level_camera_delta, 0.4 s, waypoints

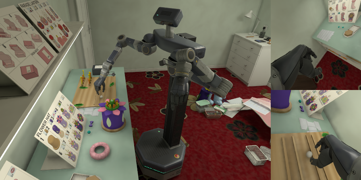R -301 841 1321, 0 100 0, -64 0 -77, 24, tips 15 20 124, 15 74 125, 6 43 74, -10 41 66, -22 39 59. L 185 511 697, 0 100 0, 31 0 95, 26, tips 15 -18 125, 15 -75 126, 6 -44 74, -10 -40 66, -22 -39 60. Base. Camera 1730, 0 53 85, 100 0 0

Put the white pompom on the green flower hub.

R500536498500500500499t500500500i500499500m500500499r500500500l500500499 L500500500500500500499t500500500i500500500m500500499r500500500l500500500
